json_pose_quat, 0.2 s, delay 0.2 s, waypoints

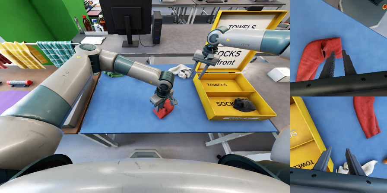R 644 -357 181, 0 0 -100, 50 87 0, 46. L 435 -93 87, 0 0 -100, -60 80 -1, 22. Base. Head 0 54. Camera 129 -2 654, 58 0 -82, 0 -100 0
{"right": {"position": [0.644, -0.357, 0.181], "rotation": [0.000, 0.260, 0.966, -0.002], "gripper": 0.046}, "left": {"position": [0.435, -0.093, 0.087], "rotation": [0.001, -0.315, 0.949, -0.003], "gripper": 0.022}, "base": [0.000, 0.000, 0.000], "head": [0.000, 0.949]}

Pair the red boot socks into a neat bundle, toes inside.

{"right": {"position": [0.645, -0.357, 0.181], "rotation": [0.005, 0.254, 0.967, 0.000]}, "left": {"position": [0.433, -0.095, 0.051], "rotation": [0.014, -0.299, 0.953, -0.048], "gripper": 0.041}, "base": [0.000, 0.001, 0.000], "head": [0.010, 0.947]}
